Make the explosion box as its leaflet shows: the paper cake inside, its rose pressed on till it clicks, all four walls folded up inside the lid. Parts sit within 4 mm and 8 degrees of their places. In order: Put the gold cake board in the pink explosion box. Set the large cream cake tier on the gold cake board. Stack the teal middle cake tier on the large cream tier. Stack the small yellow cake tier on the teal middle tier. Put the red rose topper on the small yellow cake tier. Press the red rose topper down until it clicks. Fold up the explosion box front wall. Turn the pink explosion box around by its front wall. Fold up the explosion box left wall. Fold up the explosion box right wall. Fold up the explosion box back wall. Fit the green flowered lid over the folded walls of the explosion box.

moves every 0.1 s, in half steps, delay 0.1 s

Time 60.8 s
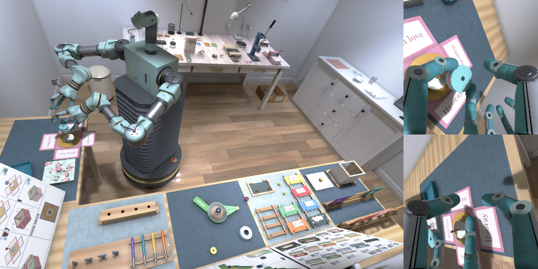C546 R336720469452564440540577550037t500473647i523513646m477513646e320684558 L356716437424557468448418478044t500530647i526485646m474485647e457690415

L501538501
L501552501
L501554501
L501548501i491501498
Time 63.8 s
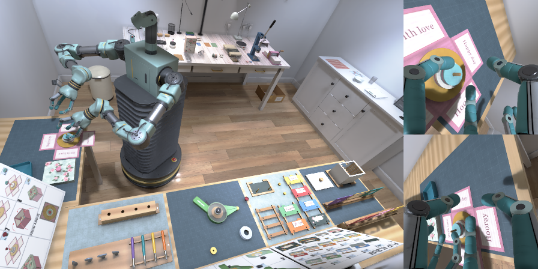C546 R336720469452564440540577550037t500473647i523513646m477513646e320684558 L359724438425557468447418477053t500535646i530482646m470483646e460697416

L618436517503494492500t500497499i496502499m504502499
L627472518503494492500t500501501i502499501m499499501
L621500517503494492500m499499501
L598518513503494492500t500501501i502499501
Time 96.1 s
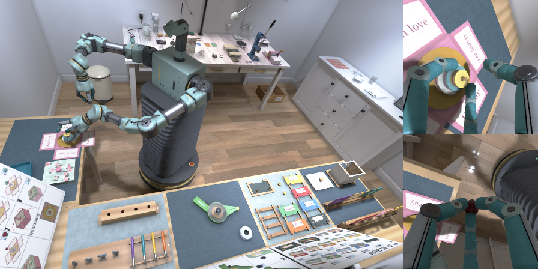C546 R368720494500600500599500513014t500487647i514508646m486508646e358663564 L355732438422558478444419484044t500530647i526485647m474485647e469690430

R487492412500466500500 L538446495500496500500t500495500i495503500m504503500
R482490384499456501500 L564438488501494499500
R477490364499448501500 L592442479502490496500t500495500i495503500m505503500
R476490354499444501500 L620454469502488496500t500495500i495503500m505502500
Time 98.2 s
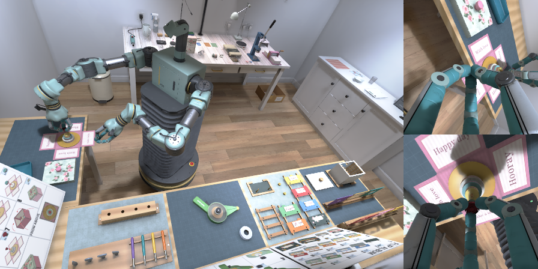C546 R357723437500600500562500579014t500487646i514508646m486508646e372671506 L406719423431564466443423471000t500507647i506496648m493496647e504684404

R506528503
R506526503t500508496i489494494m512494494 Li494504496
R503520503
R501512501 Li494503496
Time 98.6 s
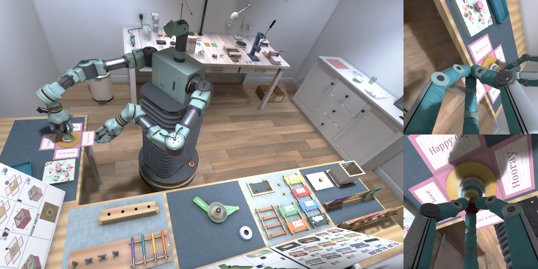C546 R357728438500600500562500579014t500487646i514508646m486508646e373674507 L405719423431564466443423471000t500507647i506496648m493496647e504684404

R501506501
R504502502 Lt500496498
hold
hold
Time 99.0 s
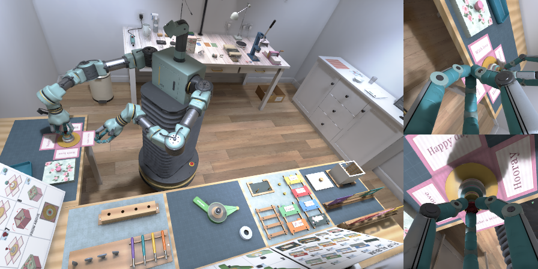C546 R357729437500600500562500579014t500487646i514508646m486508646e373675507 L405719424431564466443423471000t500507647i506496647m493496647e504684404

Li494503497
hold
hold
Lm505503497
hold
R503496503
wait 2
R503498503
hold
R503500503
Rt500506498i492496496m509495496
Rt500502499i497498499m503498499
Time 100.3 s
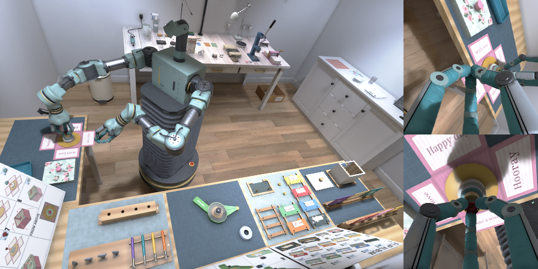C546 R357730438500600500562500579014t500487646i514508646m486508646e373675507 L406719424431564466443423471000t500507647i506496647m493496647e504684404

Rt500499500i501500500m499500500
Rt500498500i502501500m498501500
Rt500497500i503502500m497502500 Lt500497498
Rt500496500i503502500m497502500
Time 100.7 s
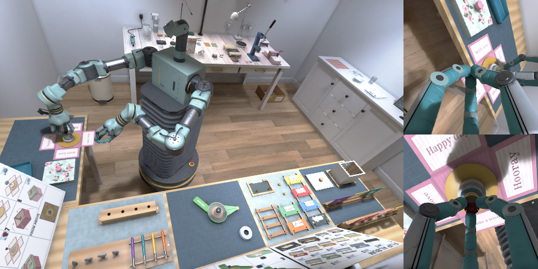C546 R357730438500600500562500579019t500484647i516509647m484509647e373675507 L406719424431564466443423471000t500507647i506496647m493496647e504684404

Rt500493500i504502500m496503500
Rm497502500 Li494502497m505503497
Rm498501500 Lt500496498
hold
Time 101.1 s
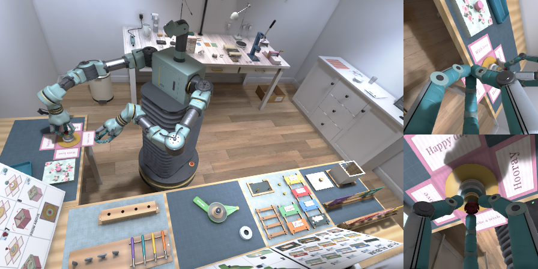C546 R357730438500600500562500579028t500478647i519511647m480512647e373675507 L405719423431564466443423471000t500508647i506496647m493496647e504684404

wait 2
R503490503 L503498506496502501500
R503482503500502500500 L504502510490508501500i495503497
R503468503500508500500 L503506519482516500500
R503458503500512500500t500505500i496498500m504497500 L506510527473526500500
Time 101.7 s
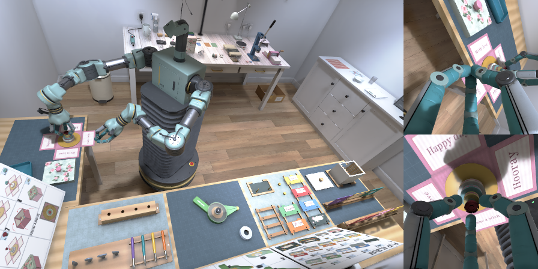C546 R357729438500600500562500578030t500477647i520512647m480512647e372675507 L406720424430563465442422475000t500508647i506496647m493496647e504685404

R503456503499520499500m505497500 L505514536465534500500i495502497m504503497
R503458503500524500500t500505500i496497500m505497500 L506518543457540501500
R503470503500524500500t500505500i496497500m505497500 L506522546453542502500
R504480502499520501500t500505500i496497500m505497500 L505524547450542502500
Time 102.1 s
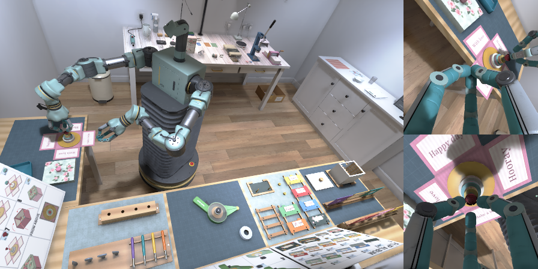C546 R357723438500600500570500572020t500483647i516509647m484509647e372671507 L406722429424557467440420500000t500508647i506496647m493496646e504687405

R504490502500514500500t500505500i495498500m505497500 L505524547449542503500
Rt500505500i495498500m505497500 L503526548447540504500
Rt500505500i495497500m505497500 L502528547446540506500
Rt500505500i495497500m506497500 L501530545446538506500t500497498
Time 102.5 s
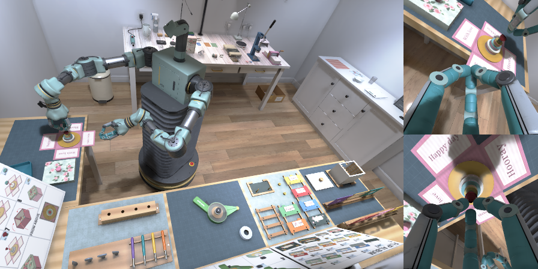C546 R357721438500600500575500566005t500490647i510506647m491505647e372669507 L406727437416545471447425539000t500508647i506496647m493496646e505691406

Rt500506500i495497500m506497500 L498534540444538507500
Ri495497500m504498499 L495538537444536507500
Rt500505498i494496497m507496496 L494538529447532507500
Rt500505497 L493534522454528506500
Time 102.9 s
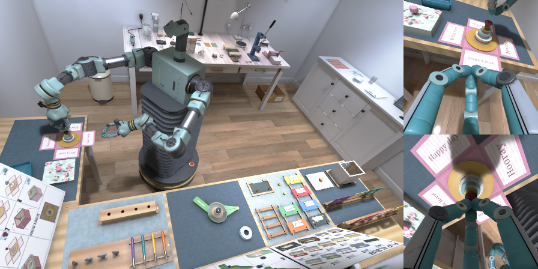C546 R357721438500600500575500566000t500493648i507504648m494504648e372669507 L405732443409534477460439569000t500508646i506496647m493496646e504694407

L494528514464522505500
Rt500506497i493496496m507495496 L495520507474516504500
hold
L499504501491504502500
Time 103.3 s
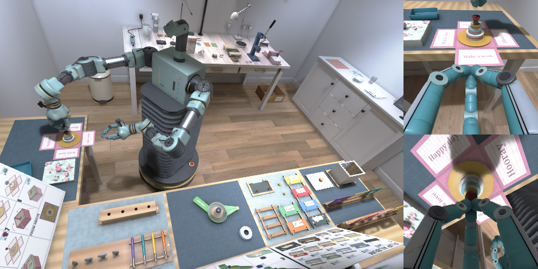C546 R357721438500600500575500566000t500493647i507504647m494504648e372669507 L404736445406528481469451581000t500508646i506496647m493496646e503695408

hold
Rm507496496 L501498501
hold
Rt500505497
R503498503
R503502503
R503510503
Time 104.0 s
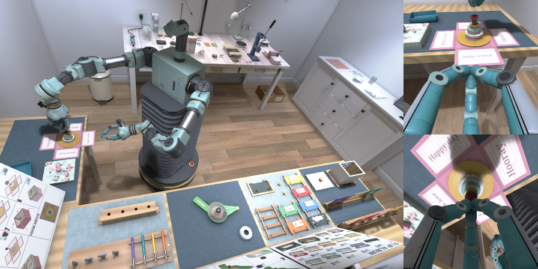C546 R357721438500600500575500566000t500493647i507504647m494504648e372669507 L404736445406527481470452582000t500508646i506496647m493496646e503695408

R504520502t500505498i494496497
R504528502m506497497
R504530502
R504528502499500501500m506497496
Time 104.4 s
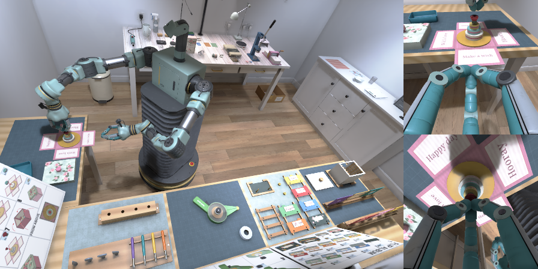C546 R358724438500600500575500566000t500493647i507504648m494504648e372671507 L404736445406527481469452582000t500508646i506496647m493496646e503695408

R504524502
R504520502
R503522503i494497497
R503526500t500504497i494497497
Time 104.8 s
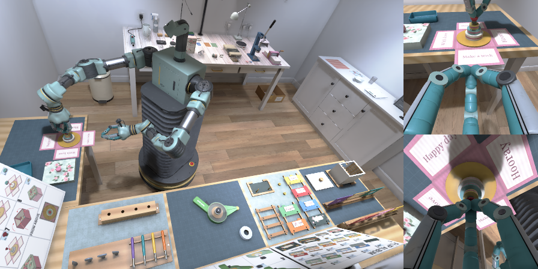C546 R358727438499600499575501566000t500493647i507504647m494504647e372674508 L404736445406527481470452582000t500508646i506496647m493496646e503695408

R503528500t500516490i480489486m520489486
R501530501t500527481i468482471m533482471
R501528501t500532475i462479460m539478460
R501524501i463479462
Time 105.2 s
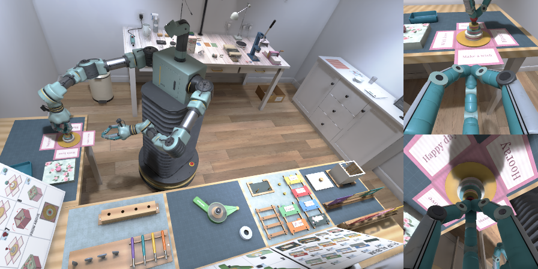C546 R358728438499600499575501566000t500494646i506503646m495503646e372674507 L404736445406527481470452582000t500508646i506496647m493496646e503695408

R501516504t500531476
R501510504t500532476
R501506504
R501504504
R503504503m537477461
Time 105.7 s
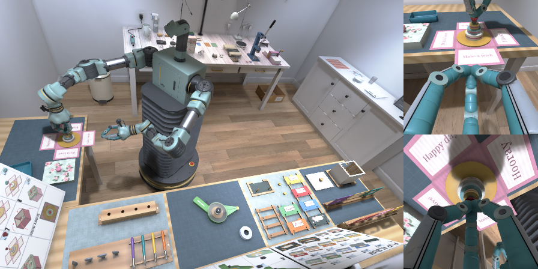C546 R358728438500600499575501566000t500495646i505503646m496504646e372674507 L404736445406527481469452582000t500508646i506496647m493496646e503695408

hold
R503504503
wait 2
L494512503
L486528502500500503500
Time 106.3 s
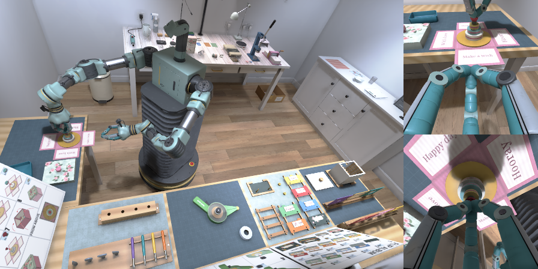C546 R358728438500600499575501566000t500495646i505503646m496504646e372674508 L404737445406527481469452582000t500508646i506496647m493496646e503695408

L469554507500500506500
L453572508500500508500
L437574508498500510500
L430560506
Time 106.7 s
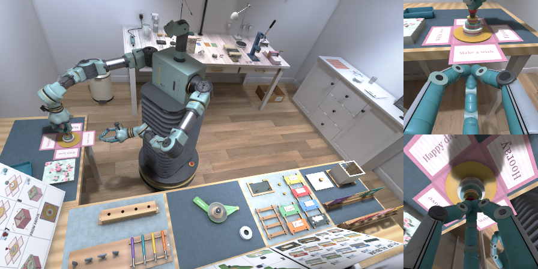C546 R358728438500600499575501566000t500495646i505503646m496504646e372674508 L397746446405523481471451582000t500508646i506496647m493496646e499703413

L435528502
L444494497500500500500
L458458495502500493500
L465432494504500486500
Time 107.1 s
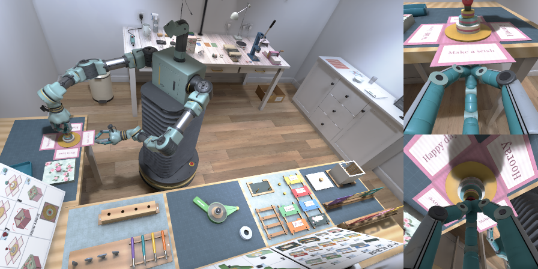C546 R358728438500600499575501566000t500495646i505503646m496504646e372674508 L388748446405522481472451582000t500508646i506496647m493496646e492704417

L462418494504500478500e451392482
L454418493504502472500
L442430490504502472500
L434446487504500475500
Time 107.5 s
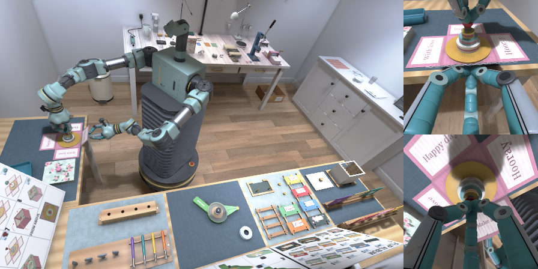C546 R358728438500600499575501566000t500495646i505503646m496504646e372674508 L381737444408535482466453582000t500508646i506496647m493496646e484687415

L434466484505500482500t500493497i491505495m509505495
L439482483t500492496i490506494m510506494
L453494486t500491496i489507493m511506494
L469498490t500490495i488507492m512507493
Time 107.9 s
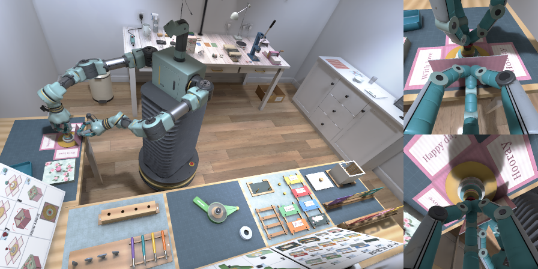C546 R358728438500600499575501566000t500495646i505503646m496504646e372674508 L372734442411542482463454581000t500507646i505496647m493497646e478678418

L494498497i488508492m512507493
L518496505
L546496512i487508492m513507493
L570500518
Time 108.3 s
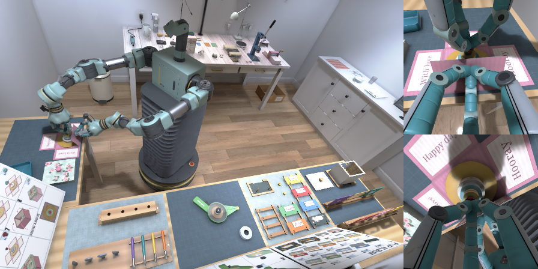C546 R358728438500600499575501566000t500495646i505503646m496504646e372674508 L371733442411542483462454581000t500507646i505496647m494497646e477677418

L594504515498500504500t500496499i494503498m505503498
L611508513498500507500
L629508505498500513500t500496498m505503497
L637508500496500517500
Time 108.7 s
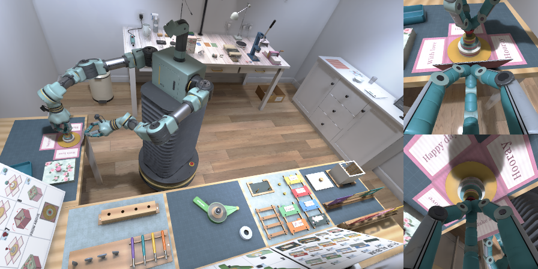C546 R358728438500600499575501566000t500495646i505503646m496504646e372674508 L384734444410541482463454581000t500507647i506496648m493497647e483679414

L639508496496500520500
L633510495495500518500m505503497
L609508496498500515500i494503496
L582506498499500511500
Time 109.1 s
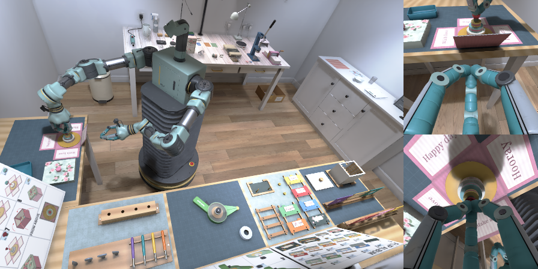C546 R358728438500600499575501566000t500495646i505503646m496504646e372674508 L405736443407532482468453582000t500508647i506496648m493497647e501689407

L548504500
L525502501
L510500502499498501500
hold
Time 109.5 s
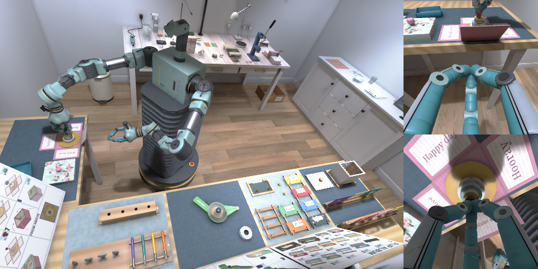C546 R358728438500600499575501566000t500495646i505503646m496504646e372674508 L413737443406528482469452582000t500507647i506496647m493497647e511693405

Li495503497
Lt500496498
R503502503t500531476i463479463m537478462
R503496503500502500500t500521484i472484475m528483474
R503488503500506500500t500501496i493496493m506495493
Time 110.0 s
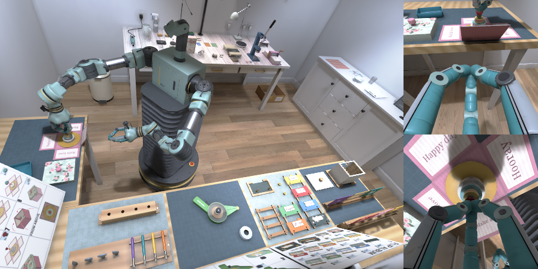C546 R358728438500600499575501566000t500495646i505503646m496504646e372674508 L414737443406528481469452582000t500507647i506496647m493497647e511694405

R507478505497522500500t500487500i510505500m489505500
R511470506493542501500t500486501i511507501m488507501
R519472509488572505500t500489502
R525482510484598506500
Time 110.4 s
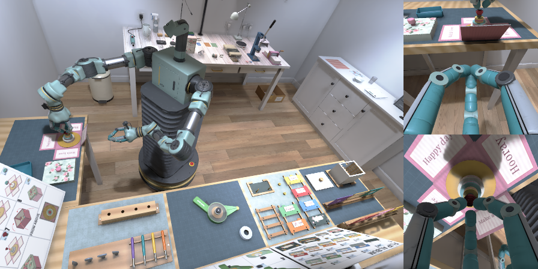C546 R359725438499600498583502556017t500482646i514508646m486508646e371672509 L413737443406528481469452582000t500507647i506496647m493497647e511694405

R529490511481616506500
R531494510480624507500
R532496512478628506500
R532498512478630506500
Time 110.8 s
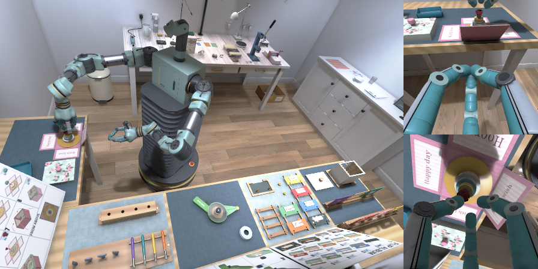C546 R362724439491599491600509499023t500480647i517510647m483510647e368670515 L413737443406528481469452582000t500507647i506496647m493497647e511694405

R533498510478630506500 Lm504503497
R533498510478632506500
R532498509474630504500
R533498510469630501500
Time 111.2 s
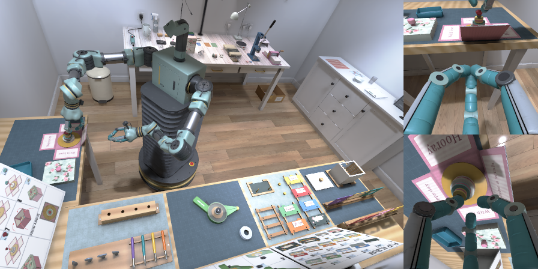C546 R367724441479597490569507428024t500480647i517510647m483510647e367664516 L414737443406528481469452582000t500507647i506496647m493497647e511694405

R531498510462626500500 Lt500497498
R532498512455624498500
R531498513451624496500
R532498512448622496500
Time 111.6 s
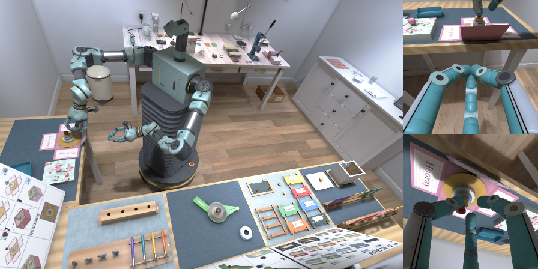C546 R371724442471595486517491402024t500480647i517510647m483510647e367660516 L414737443406528481469452582000t500508647i506496647m493497647e511694405

R532498512446622497500
R533498510446622497500
R532498509446622497500
R532500509448620496500
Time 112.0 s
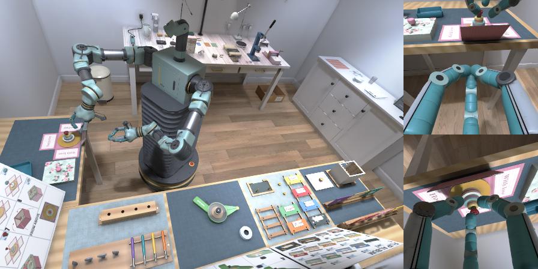C546 R376724443460590482449462423024t500480647i517510647m483510647e368655515 L414737443406528481469452582000t500508647i506496647m493497647e511694405

R525508507452606498500
R519518507460588498500
R510532505472562499500 Li495502497
R504544502483538499500
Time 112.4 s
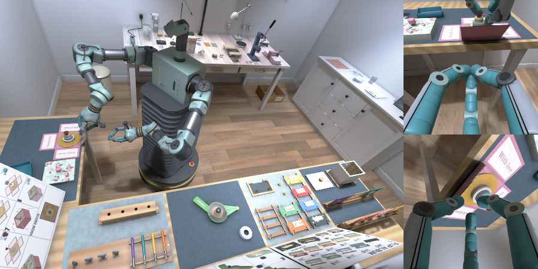C546 R379726444453587484421450464024t500480647i517510647m483510647e370653511 L414737443406528481469452582000t500508647i506496647m493497647e511694405

R499544501
R497536500t500501500i497498500m504497500
Ri496497500
Ri496497500m505497500
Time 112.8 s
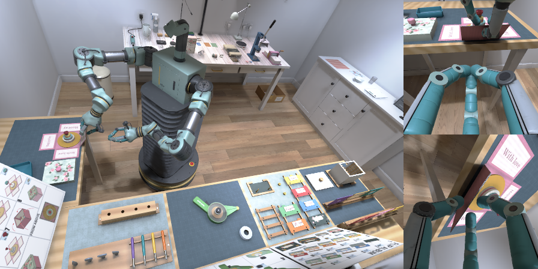C546 R379733444451586485417449476019t500481647i515508647m485508647e371657508 L414737443406528481469452582000t500508647i506496647m493497647e511694405

R501502501i495497500m505497500
Ri495498500m505497500
Ri495498500m505497500
Ri495497500m505497500
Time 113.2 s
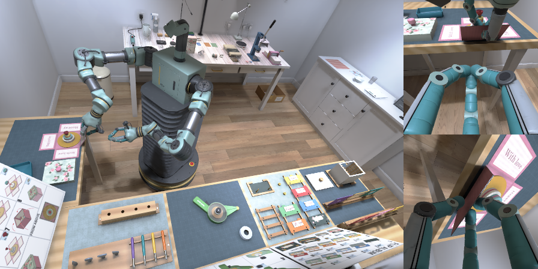C546 R379733444451586485417449476012t500481647i510506647m490506647e371658508 L414737443406528481469452582000t500508647i506496647m493497647e511694405

Ri495497500m505497500
Rt500501500i499499499m502499499
R501496501t500506498i494497496m507497496
Rt500504500i496498499m503499499
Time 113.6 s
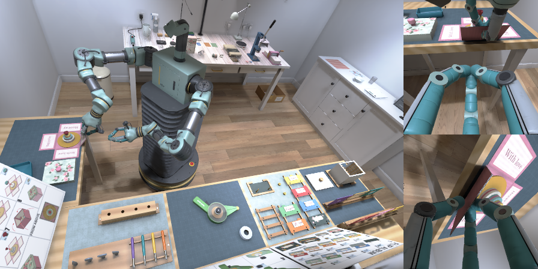C546 R378733444451586485417449476005t500483646i507503646m494503647e371658508 L414737443406528481469452582000t500508647i506496647m493497647e511694405

Rt500504500
Rt500503501
Rt500505500
Rt500502499i495498497m505498497
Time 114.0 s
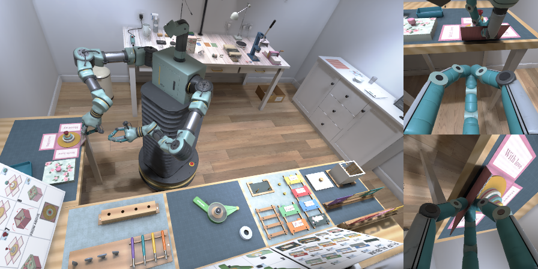C546 R378733444451586485417449476002t500487647i506503648m493503648e371658508 L414737443406528481469452582000t500508647i506496647m493497647e511694405

Rt500505496i489494493m512494493
Rt500510494i483491489m517491489
Rt500512494i481491488m519491488
Rt500511495i482491488m518491488
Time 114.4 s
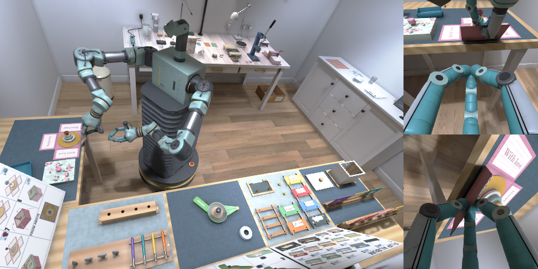C546 R378733444451586485417449476000t500488645i505501647m494501647e371658508 L414737443406528481469452582000t500508647i506496647m493497647e511694405

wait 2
R498496504503494494500
R493494507508488485500
R484492512514476471500
R478490517522466459500
